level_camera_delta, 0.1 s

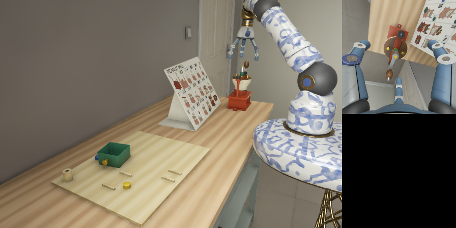R 375 191 1352, -7 100 -3, -76 -4 65, 134, tips 0 -76 147, 65 37 147, -65 38 147. Base. Camera 475, -1 35 94, 100 2 0

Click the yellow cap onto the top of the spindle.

R480506470500496500482t500509499i491495499m509494499 B500500500
